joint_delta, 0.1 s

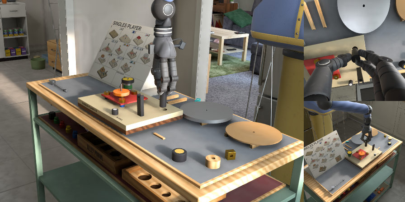R joints 102 28 -116 105 -67 6 91, 730 -95 127, -2 2 -100, 26 97 2, 11, tips 0 -18 176, 15 18 178, -15 14 177. Torso joints 809. Base. Camera 1512 808 500, -60 -73 -33, -78 62 3

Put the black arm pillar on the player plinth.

R492504501501508495497489t500510496i500487495m500496498 B500500500
